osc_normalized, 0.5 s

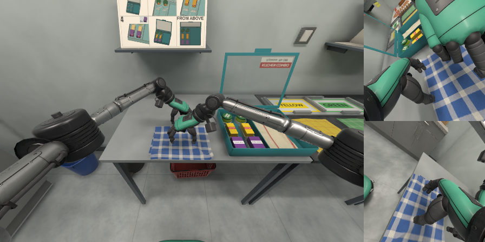R 492 -4 79, 0 1 -100, 11 99 1, 76, tips 15 1 125, 24 92 125, 7 92 125, -10 40 66, -21 40 60. L 624 1 69, 0 -1 -100, -2 100 -1, 74, tips 15 -2 125, 24 -91 125, 6 -92 125, -10 -40 66, -21 -39 59. Base. Head 0 33. Camera 151 0 488, 75 0 -66, 0 -100 0

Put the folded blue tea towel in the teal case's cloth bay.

[-0.002, 0.021, -0.082, 0.003, -0.008, 0.167, -0.58, 0.000, 0.000, 0.000, 0.000, 0.000, 0.000, 0.000, 0.000, 0.000, 0.000, 0.000, 0.000, 0.000, 0.000, 0.000, 0.000, 0.000, 0.000, 0.000, 0.000, 0.000, -0.55, 0.000, 0.000, 0.000, 0.000, 0.000, 0.000, 0.000, 0.000, 0.000, 0.000, 0.000, 0.000, 0.000, 0.000, 0.000, 0.000, 0.000, 0.000, 0.000, 0.000]
